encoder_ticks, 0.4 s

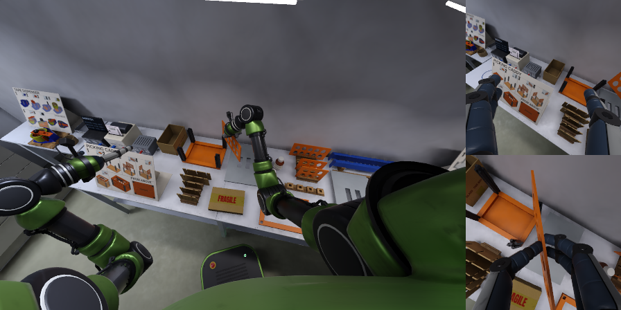R joints -1 24 102 37 -102 87, 667 -153 303, 47 -4 -88, 14 -98 12, 0, tips 0 -8 143, 12 7 146, -12 7 146. L joints 36 15 140 71 -108 86, 525 333 488, 84 0 -54, 0 -100 0, 126, tips 0 75 145, 12 -74 147, -12 -74 147. Torso joints 776. Base. Camera 105 -17 922, 57 -14 -81, -24 -97 0
2038,2322,3205,2474,888,3038,0,0,-8,143,12,7,146,-12,7,146,2456,2217,3643,2858,819,3026,126,0,75,145,12,-74,147,-12,-74,147,776,0,0,2048

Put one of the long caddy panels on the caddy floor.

1982,2401,3072,2545,829,2881,0,0,20,126,12,-20,130,-12,-21,129,2456,2217,3643,2859,818,3026,126,0,75,145,12,-74,147,-12,-74,147,776,0,0,2048
